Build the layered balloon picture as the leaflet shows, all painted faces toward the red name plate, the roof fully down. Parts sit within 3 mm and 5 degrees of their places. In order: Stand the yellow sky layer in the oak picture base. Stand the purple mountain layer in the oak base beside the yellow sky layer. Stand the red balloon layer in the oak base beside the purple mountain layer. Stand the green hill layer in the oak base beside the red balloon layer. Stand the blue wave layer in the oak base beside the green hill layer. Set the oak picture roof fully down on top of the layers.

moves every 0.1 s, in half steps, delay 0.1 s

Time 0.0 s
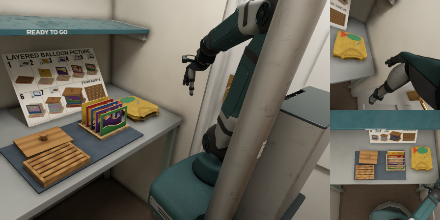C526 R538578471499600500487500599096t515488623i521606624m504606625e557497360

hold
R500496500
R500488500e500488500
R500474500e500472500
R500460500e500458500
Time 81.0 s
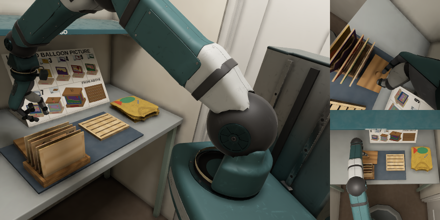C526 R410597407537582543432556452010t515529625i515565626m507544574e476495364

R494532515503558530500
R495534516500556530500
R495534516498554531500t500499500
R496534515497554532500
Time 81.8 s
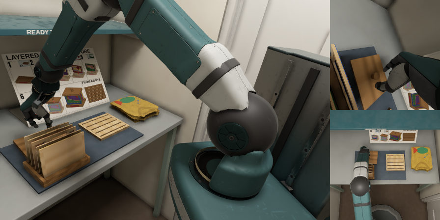C526 R407611413522596515404519521024t515520624i515574626m507544574e479494368

R499512506496518515500
R500506503498510507500
hold
R502500499500500500500
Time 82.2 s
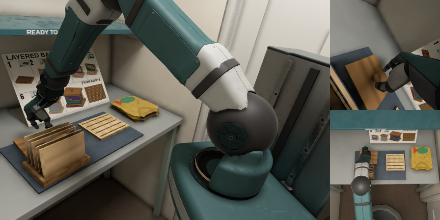C526 R407614414513599510407509535024t515520624i515574626m507544574e479495369

hold
R500500500
R498504501
R500520503
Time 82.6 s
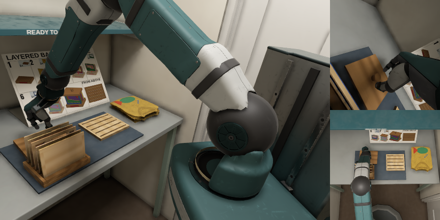C526 R407614414513599510407509535024t515520624i515574626m507544574e479495369

R500536503t500501500i500497500
R500540503t500505499i500493499
R498532501t500504500i500496500
R500518500t500504499i500495499
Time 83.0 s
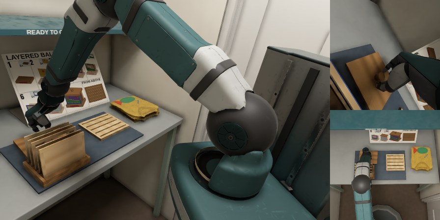C526 R407620414513599510407509535020t515522624i515570625m507544574e477499371

Rt500501500i500501500
hold
Rt500502500i500496500
Rt500503500
hold
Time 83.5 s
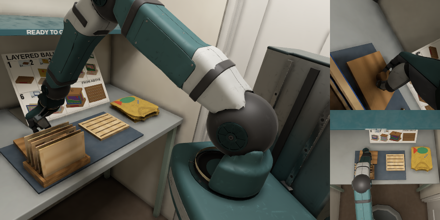C526 R407622414513599510407509535017t515524624i515569625m507544574e477500371

Rt500503500i500495500
Rt499503500i500496500
Rt499498500i500495500
Rt500501500i500498499
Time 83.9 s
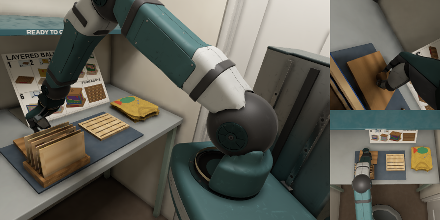C526 R407622414513599510407509535012t515527624i515564626m507544574e477500371

Rt501505499i501494498m500500499
Rt501511498i501492497m500500497
hold
R500496500t501511498i501491498m500500497
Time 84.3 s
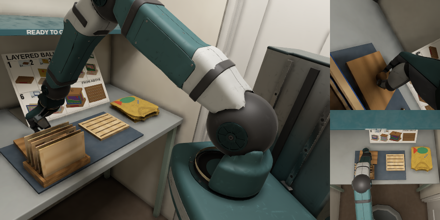C526 R407622414513599510407509535010t515528624i515562625m507544572e476500371

R500486500m500500497
R500472500m500500497
R500462500t501509498i502490497m500500497
R500458500
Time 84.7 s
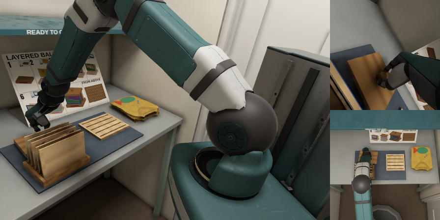C526 R407619414513599510407509535009t516529624i515562626m507544569e477499371

R500464500m500500497
R500472500
R500484500
Rm500500497
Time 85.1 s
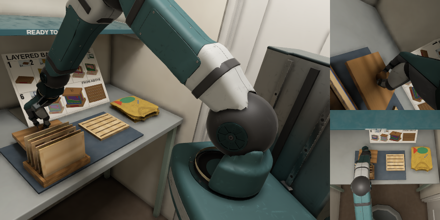C526 R407612414513599510407509535009t516529624i516562625m507544566e480494369

hold
hold
R498478497
R495452496500498497500
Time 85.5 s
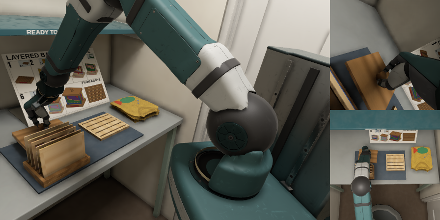C526 R407612414513599510407509535009t516529624i516562625m507544563e480494369

R493422490499494496500
R496406485498494494500
R504404479499494496500
R517418472
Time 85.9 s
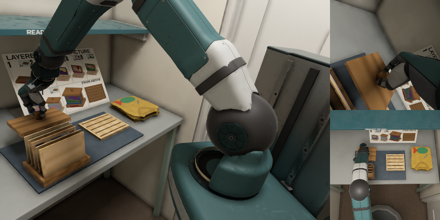C526 R406596412516598510406512532009t516529624i516562625m507544563e484487365

R534442459501498502500
R552464449502498506500
R568488437503498508500
R577502432504498509500
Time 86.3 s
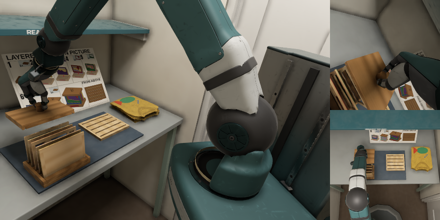C526 R414585404513598512405509530009t516529624i516562625m507544563e493476359

R573510438504496509500
R560510447505496506500
R544510462504498505500
R528508474
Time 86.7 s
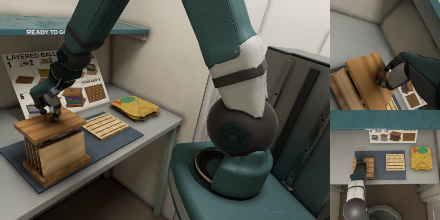C526 R427587392506599516404502528009t516529624i516562625m507544563e502468352

R515504486501500502500
R506500495500500500500
hold
hold
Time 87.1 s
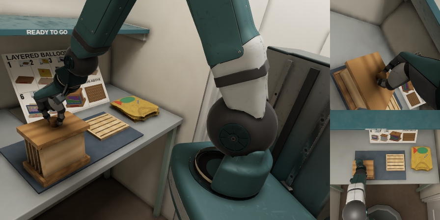C526 R430588390505599516404500528009t516529624i516562625m507544563e504466350

R500506500
R499512498
R499514498
R500514500
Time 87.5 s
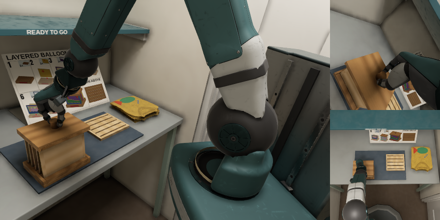C526 R430589390505599516404500528009t516529624i516562625m507544563e503467351

R501514502
R501514502
R502512499
R503510498
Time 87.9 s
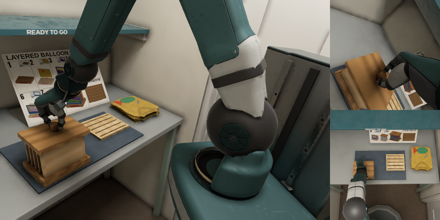C526 R430593390505599516404500528009t516529624i516562625m507544563e501468352

R503506498
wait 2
Rt501504499i500495499
Rt501500500i500500501
Rt500498500i500502500
Rt500496500i500504500
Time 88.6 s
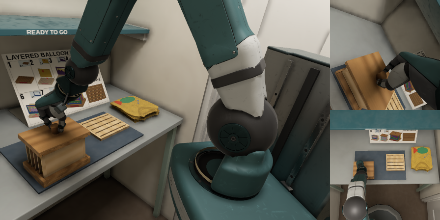C526 R431594389505599516404500528010t516528624i516563626m507544563e500469352

Rt500494500i500507499m500500502
Rt500495500m500499507
Rt500498500m500498507
Rt499500500m499499507
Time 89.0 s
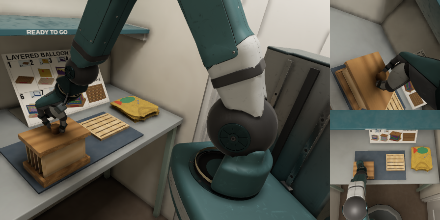C526 R431594389505599516404500528018t516523624i516569625m507543567e500469352

R500494500t499490500i499512500m499501505
R500480500t499485500i499516500
R502466499501500502500m500501502
R502456499m500500501
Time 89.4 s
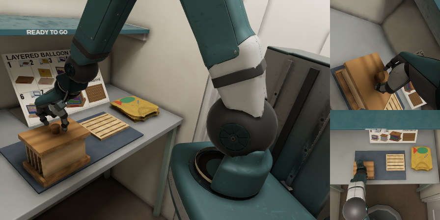C526 R431592389505599516404500528030t515516624i515579625m506543573e501468352

R503454498501502504500m500500501
R509456496503504510500
R517458492506506518500
R523460488508508527500
